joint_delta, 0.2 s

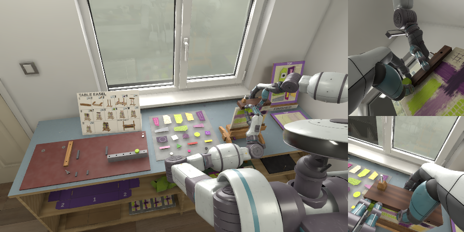R joints 137 52 -122 101 89 -35 50, 797 -191 322, -5 34 -94, 99 13 0, 54, tips 21 15 153, 30 88 155, 6 89 154. L joints 73 19 -84 104 -75 -80 76, 729 -123 317, 99 15 1, -3 27 -96, 15, tips 28 -41 153, 34 -78 155, 8 -74 153. Torso joints 477. Base. Camera -179 419 1112, 74 -8 -67, -9 -100 2

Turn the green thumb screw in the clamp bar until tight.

R499500500499502501497485t502534494i500480495m500487495 L509510493511516519470485t495468487i496519493m500511495 B500500500
